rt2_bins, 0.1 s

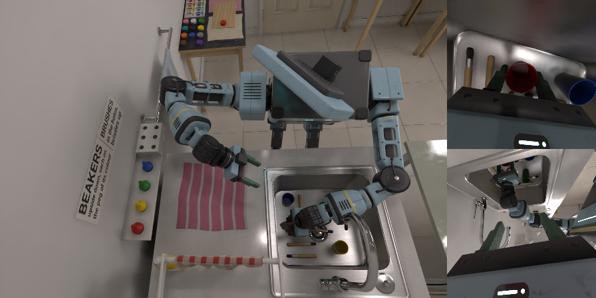R 430 -221 1145, 13 76 -64, -99 3 -17, 75. L 538 -66 794, 3 -26 -97, -99 -11 0, 55. Base. Camera 743 -216 1975, -44 -14 -89, -9 99 -11

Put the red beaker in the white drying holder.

0 128 128 128 128 128 128 81 128 128 131 128 128 128 134 128 128 128
